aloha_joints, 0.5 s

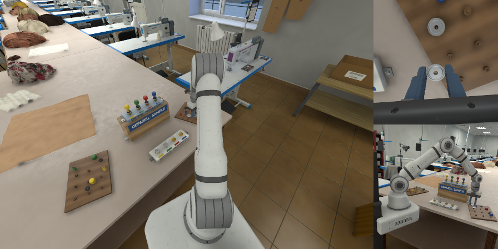R joints 26 44 90 0 46 -43, 596 -263 79, 0 0 -100, 30 -95 0, 29. Torso joints 488. Base. Camera -5 113 730, 61 -32 -73, -46 -89 0
[0.454, 0.762, 1.574, -0.005, 0.804, -0.756, 0.26, 0.488, 0.000, 0.000, 0.000]

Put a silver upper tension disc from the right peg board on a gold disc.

[0.331, 0.565, 1.868, -0.004, 0.711, -0.632, 0.15, 0.488, 0.000, 0.000, 0.000]
